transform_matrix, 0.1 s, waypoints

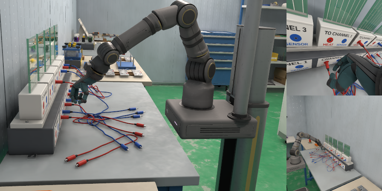R 555 138 93, 13 34 -93, 68 -72 -17, 3, tips 14 28 90, 15 50 92, 5 37 62. Base. Camera 502 1276 439, -16 -95 -26, -99 15 5
matrix: 0.724 0.676 0.133 0.555 0.608 -0.718 0.341 0.138 0.326 -0.166 -0.931 0.093; gripper: 0.003; thumb: 0.014 0.028 0.090; index: 0.015 0.050 0.092; middle: 0.005 0.037 0.062
base: 0.000 0.000 0.000

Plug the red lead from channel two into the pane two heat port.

matrix: 0.305 0.946 -0.106 0.519 0.896 -0.248 0.368 0.148 0.323 -0.207 -0.924 0.118; gripper: 0.001; thumb: 0.014 0.031 0.090; index: 0.015 0.048 0.092; middle: 0.005 0.037 0.063
base: 0.000 0.001 0.000
